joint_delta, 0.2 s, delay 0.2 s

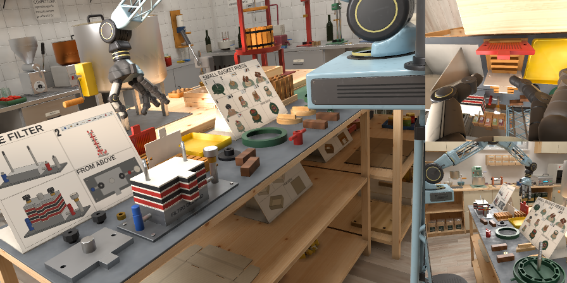R joints 0 54 7 69 4 67 105, 842 99 208, -19 15 -97, -23 -97 -11, 57, tips 0 -41 176, 30 125 157, 0 39 178, -30 125 157. Torso joints 659. Base. Camera -110 1036 472, 54 -79 -30, -84 -52 -13

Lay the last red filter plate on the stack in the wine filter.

R467615465301465676467501t500500500i500500500m500499500r500499500 T501 B500500500
